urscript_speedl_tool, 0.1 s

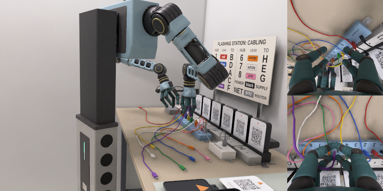R 242 306 1242, 0 100 -1, -19 1 98, 0, tips 19 -5 129, 19 4 130, -19 7 130, -19 -12 130. L 176 295 1378, 33 86 -38, 76 0 66, 38, tips 18 27 131, 19 -27 131, -19 -27 131, -19 27 131. Base. Camera 407, 1 18 98, 100 -3 0

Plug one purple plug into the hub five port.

speedl(in_tool([-0.014, 0.003, 0.024, 0.00, 0.00, 0.00]), a=5) # right
rq_move(255) # right
set_thumb([0.000, 0.000, 0.000]) # right
set_index([0.000, 0.000, 0.000]) # right
set_middle([0.000, 0.000, 0.000]) # right
set_ring([0.000, 0.000, 0.000]) # right
speedl(in_tool([0.000, 0.000, 0.000, 0.00, 0.00, 0.00]), a=5) # left
rq_move(168) # left
set_thumb([0.000, 0.000, 0.000]) # left
set_index([0.000, 0.000, 0.000]) # left
set_middle([0.000, 0.000, 0.000]) # left
set_ring([0.000, 0.000, 0.000]) # left
set_base([0.000, 0.000, 0.00])
